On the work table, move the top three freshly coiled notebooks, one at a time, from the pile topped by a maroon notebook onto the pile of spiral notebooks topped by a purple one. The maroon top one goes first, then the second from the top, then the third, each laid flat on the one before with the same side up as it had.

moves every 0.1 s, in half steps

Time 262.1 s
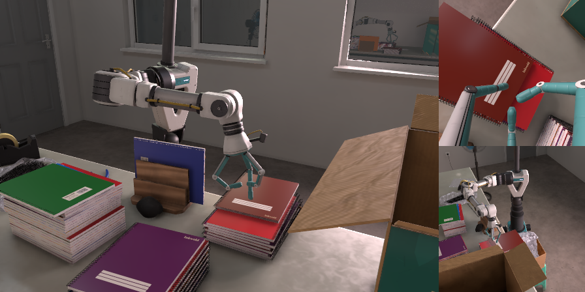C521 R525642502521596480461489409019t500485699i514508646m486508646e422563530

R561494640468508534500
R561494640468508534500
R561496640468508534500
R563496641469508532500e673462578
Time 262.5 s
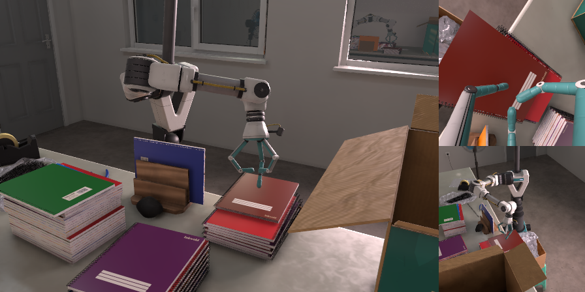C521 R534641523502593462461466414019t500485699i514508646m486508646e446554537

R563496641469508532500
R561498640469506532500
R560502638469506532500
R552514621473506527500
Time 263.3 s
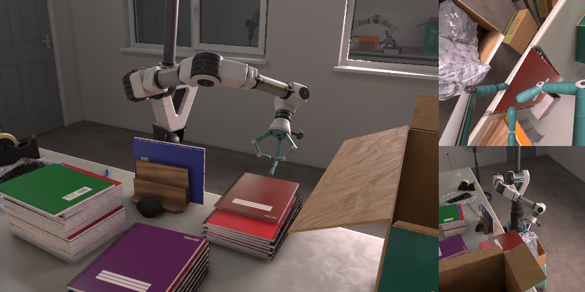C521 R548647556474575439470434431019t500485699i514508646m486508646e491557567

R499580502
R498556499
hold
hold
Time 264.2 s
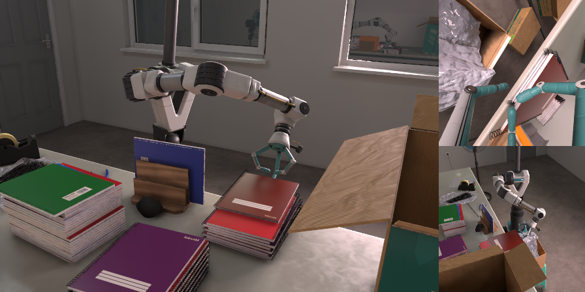C521 R547659556474574438471433432019t500485699i514508646m486508646e494564567

R478498447
R474498439
R476498439
R480498450
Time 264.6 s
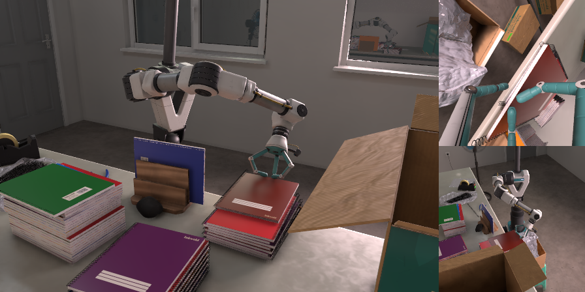C521 R544659546474574439471433432019t500485699i514508646m486508646e489563561

R488496468
hold
R497496497
hold
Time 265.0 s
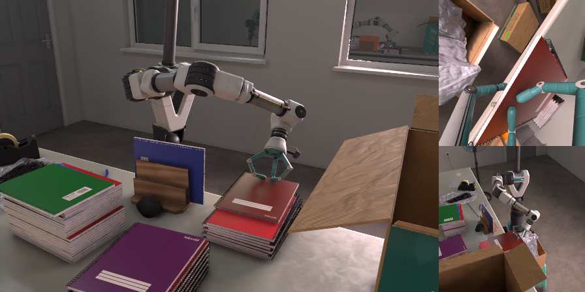C521 R542659542474574439471433432019t500485699i514508646m486508646e487563559

R499498502
hold
Rt500518494
Rt500519493
Rt500519492
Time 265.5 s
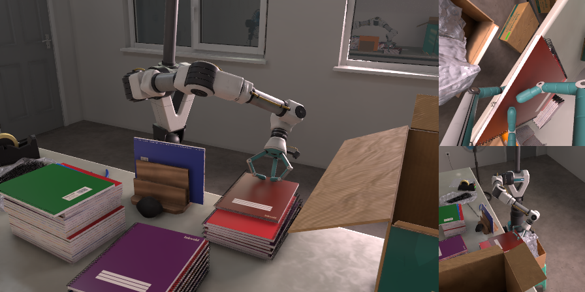C521 R542659542474574438471433432009t500499694i514508646m486508646e487563559

Rt500518491
Rt500518490
Rt500517490
Rt500516489
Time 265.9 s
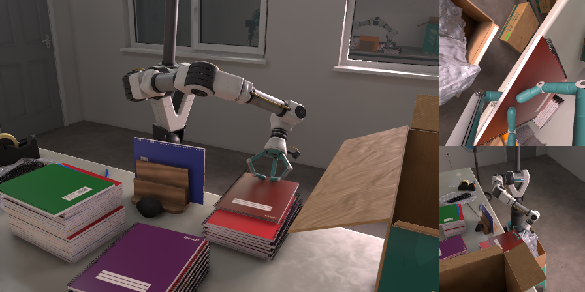C521 R542659542474574438471433432022t500520684i514508646m486508646e487563559

Rt500516488
Rt500516488
Rt500516488
Rt500514489
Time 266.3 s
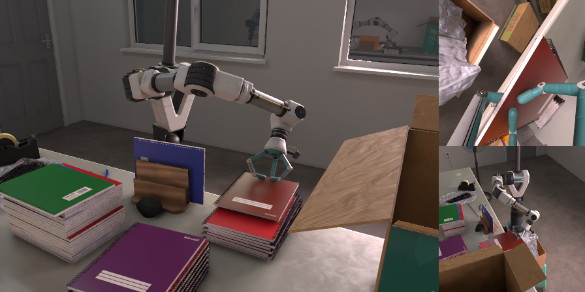C521 R542659542474575439471433431026t500524681i514510645m486510644e487563559

hold
Rm500497502
hold
hold
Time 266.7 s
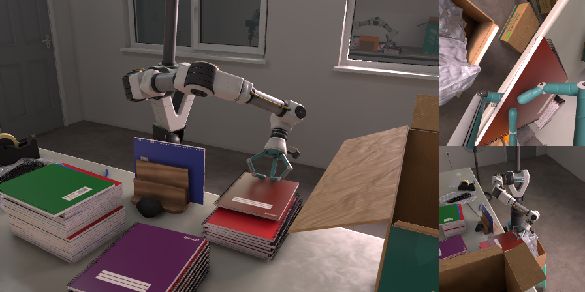C521 R542659542474575439471434431026t500524681i514510645m486510644e487563559

hold
hold
R499494502
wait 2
R498474499
R496452494497500501500
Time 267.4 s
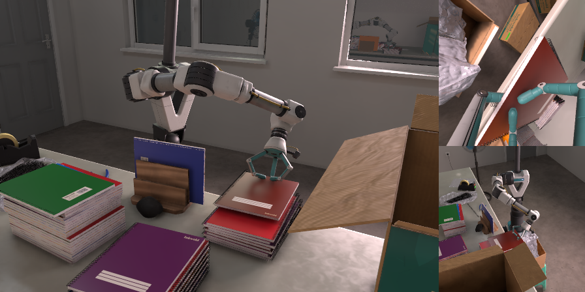C521 R542658542474575439471434431026t500524681i514510645m486510644e486562559

R493430486e483458499
R485420478
R478426460497500503500
R469442441
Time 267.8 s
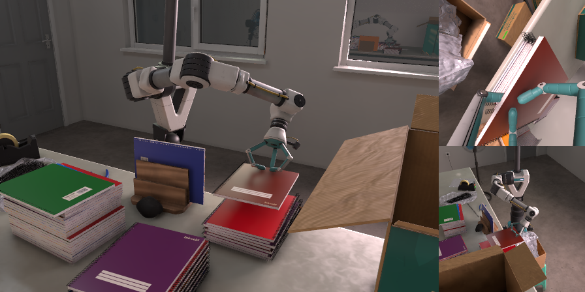C521 R540647538474574438471433432026t500524681i514510644m486510644e482555558

R456464415
R446480398
R437490385
R434494382
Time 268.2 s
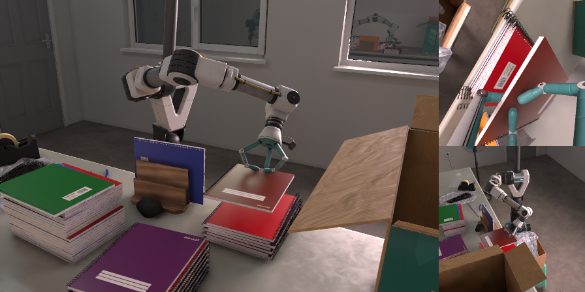C521 R533643522473574438471433432026t500524681i514510644m486510644e472552550

R432494381
R429494382497498501500
R423494386e410520445
R417496390e409522449
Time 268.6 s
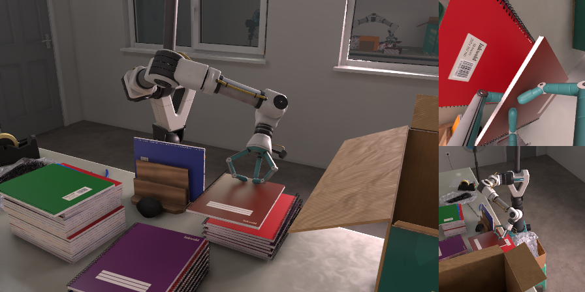C521 R521643502474574438472433432026t500524681i514510644m486510644e459552542

R410498395e403524451
R405496402e397524455
R398496409497498501500e391526459
R391498415e390522467
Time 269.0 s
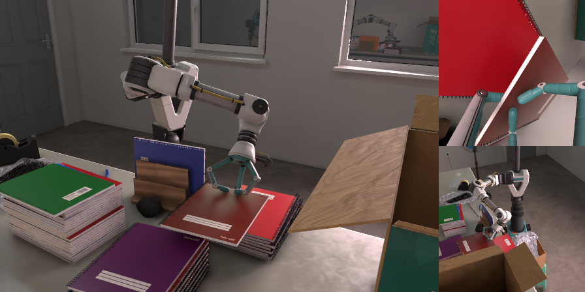C521 R506643485474574438472433431026t500524681i514510644m486510644e442556535

R385498423
R382498431e379528478
R379500436497498501500
R384500441
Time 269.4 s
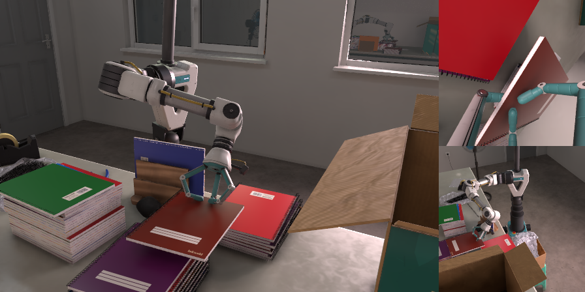C521 R488644473475574438473433431026t500524681i514510644m486510644e422560531

R402500450
R426496465
R456496481
hold
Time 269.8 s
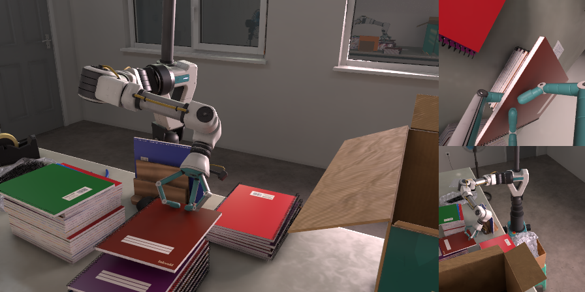C521 R474644465475574437473433431026t500524681i514510644m486510644e409562531

hold
hold
hold
R500508504e498522495
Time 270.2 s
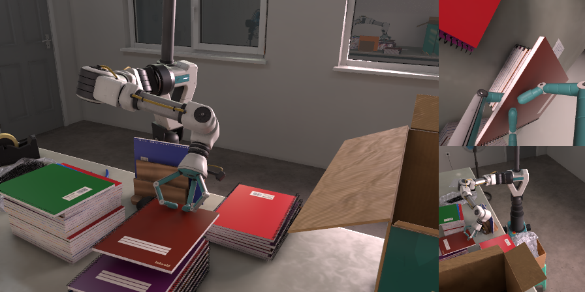C521 R473644465475574437474432431026t500524681i514510644m486510644e409562531

R500522504e501522494
R500534504
R500530504
R499518506
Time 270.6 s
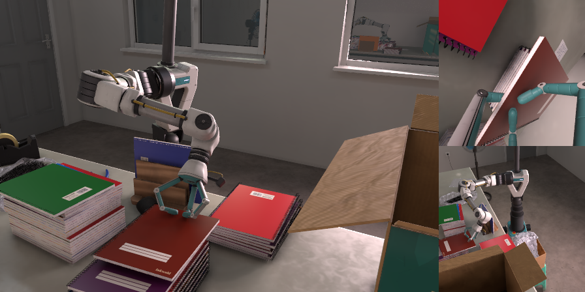C521 R473650465475574437474432431026t500524681i514510644m486510644e409565530

hold
hold
R500498504498500499500
hold
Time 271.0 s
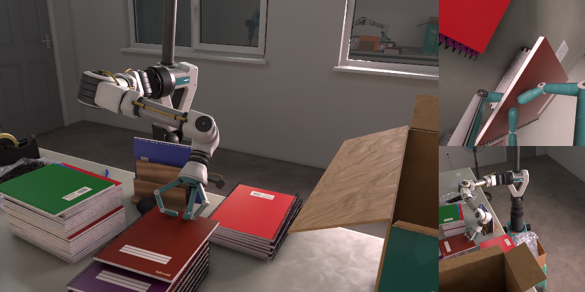C521 R473651465475574437473432431026t500524681i514510644m486510644e409566530

hold
Rt500483510
hold
Rt500482510
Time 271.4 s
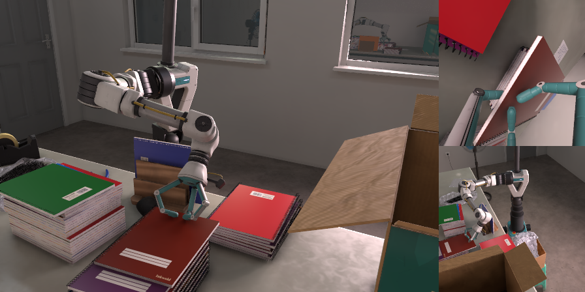C521 R473651465475573437473432432015t500509690i514508646m486507646e409566530

R499498502500500500500t500481508
Rt500481508
R499498502t500481506
hold
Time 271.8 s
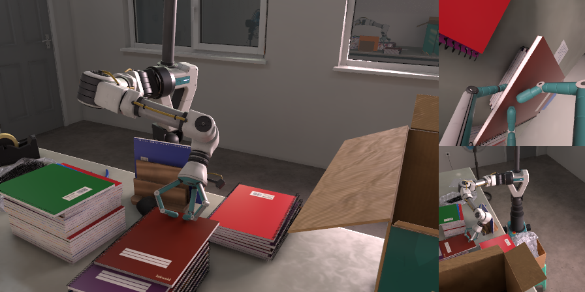C521 R473651465475574437473432431018t500486699i514508646m486507646e409566530

hold
hold
R508492521507500499500
R516484538513498495500
R527478558521498492500
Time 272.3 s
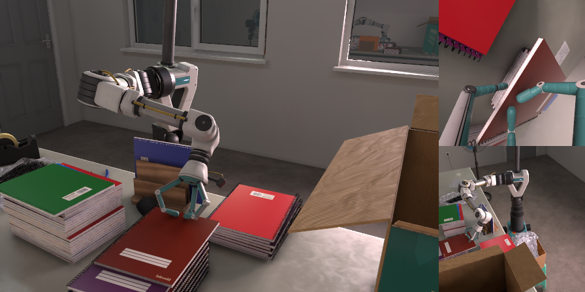C521 R474650467476576439473435429020t500483699i514508646m486507646e409566530

R530472566525500489500
R526466560526500490500t500501500
R519460546526500490500
R511456525524500491500
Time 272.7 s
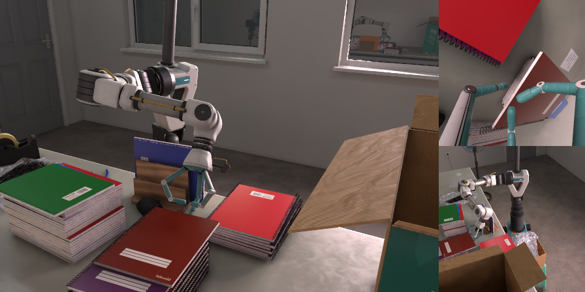C521 R479646477480584450470446421019t500484699i514508646m486507646e407564530

R502456505521500492500
R495464487516500494500
R488476473
R483488460
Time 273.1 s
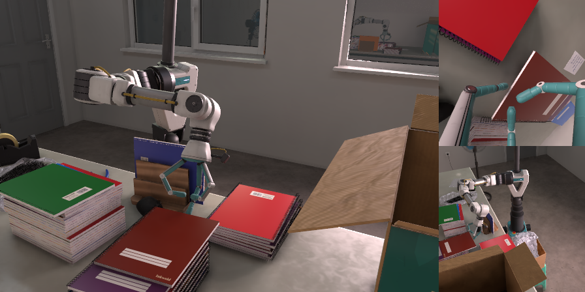C521 R479641477484590459468456416019t500484699i514508646m486507646e405564531

R479494449
R478496447t500501500
R478496451t500502500
R486496468t500503500
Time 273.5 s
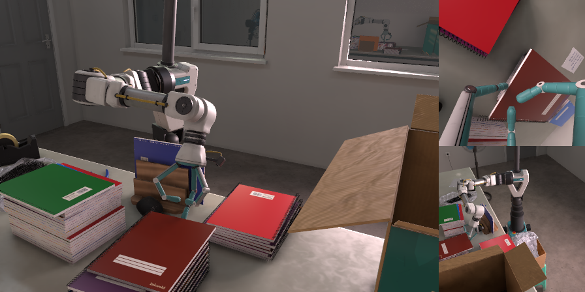C521 R476641468484590460468457416019t500484700i514508646m486507646e404565531

R492498483t500504500
Rt500504499
hold
Rt500501499
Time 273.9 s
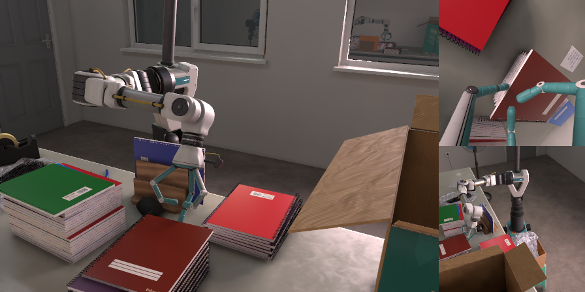C521 R475641466484590459468456416017t500487699i514508646m486507646e404565531

Rt500499499
R494496493t500496500
R489496475t500495500e505500498
R482496457t500498501e507500499
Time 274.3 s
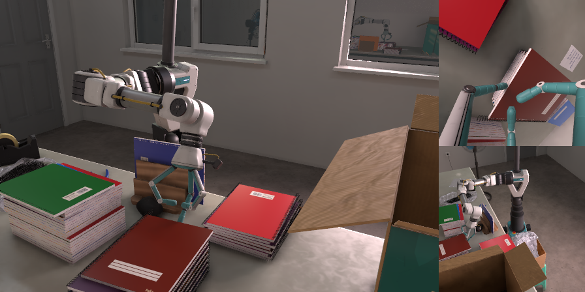C521 R474641464484590459468456416021t500482699i514508646m486507646e404565531

R479496449t500502501
R484494462t500506501
R496490494t500507500
R512482516502500496500t500507499
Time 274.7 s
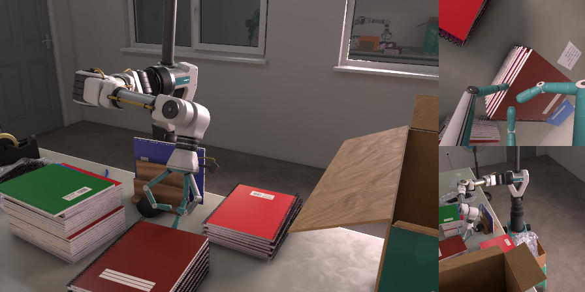C521 R472640458484590460468457416017t500487700i514508646m486507646e405565531

R530476526504500491500t500504498
R549472522510498482500t500499499
R569474513516498474500t500495500
R582480507523496468500
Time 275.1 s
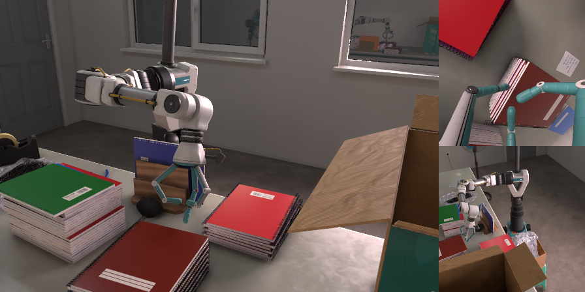C521 R480637462493593465464465413017t500487699i514508646m486507646e406564531

R592488503525496463500
R597494503526496461500t500499500
R598498501526496461500
R597502503526494461500
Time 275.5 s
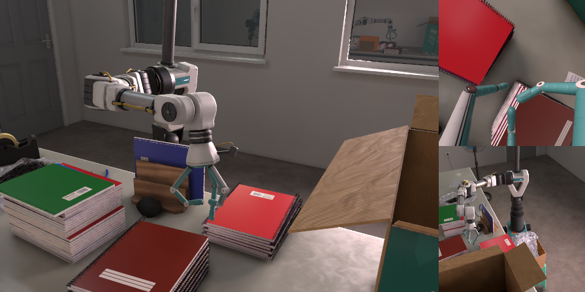C521 R497637463513597480461486409018t500485699i514508646m486507646e413568529

R595508502524494460500
R584520502520496465500
R566532503516498472500
R544542504511498481500
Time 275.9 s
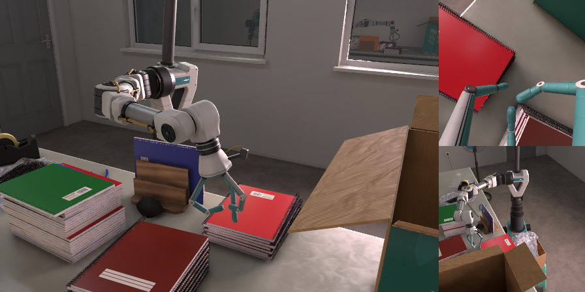C521 R512641463531595491462504407019t500485699i514508646m486507646e420574528

R523550503
R507542503
R500526504
R500510504
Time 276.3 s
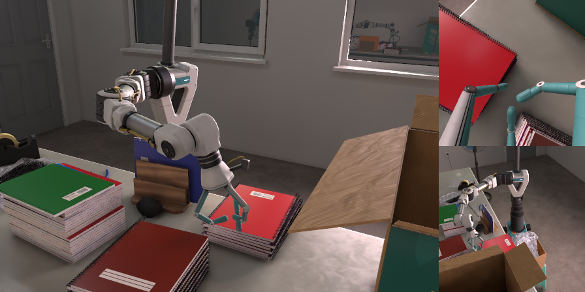C521 R514647463534594493463507407019t500485699i514508646m486507646e421578528

hold
hold
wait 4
R499498506
hold
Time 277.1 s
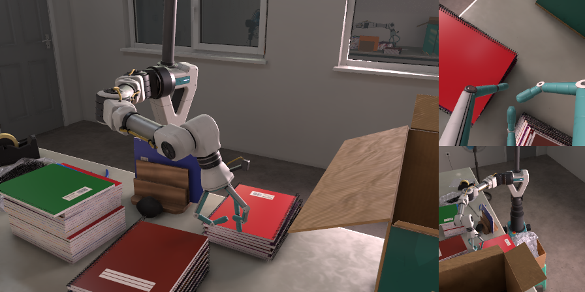C521 R514648464534594493463507407019t500485699i514508646m486507646e421579528

hold
hold
R497508503
R496518505500502500500
R499522513
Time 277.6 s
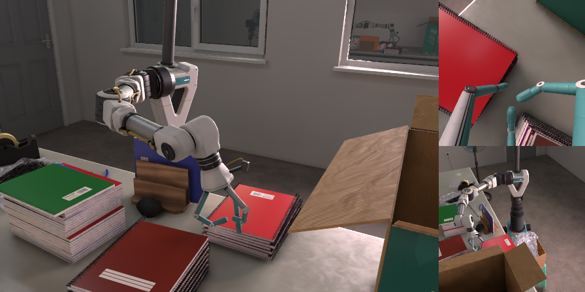C521 R514649464534594493463507407019t500485699i514508646m486507646e420579528

R505516524
R512506533
R514500539
R515500540e501494498
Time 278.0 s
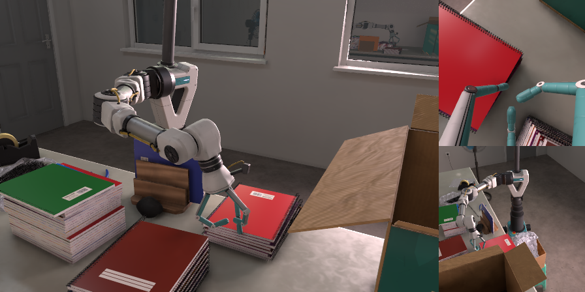C521 R515651467534594492462507408017t500487699i514508646m486507646e418580528

R518504545t500497501
R522504553t500493503
R525504563t500489504
R529504569t500485505
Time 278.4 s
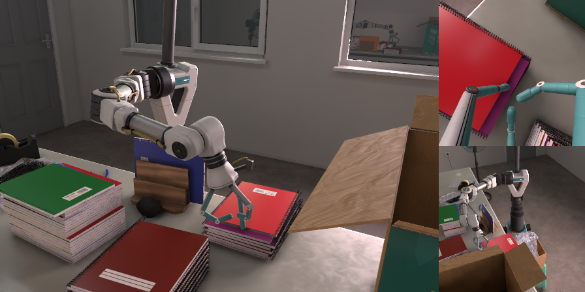C521 R518652474534594492462506408017t500487699i514508646m486507646e417578528

R529500569t500484504
R522484553t500488502
R514468537t500496500
R514454532498500505500t500508497
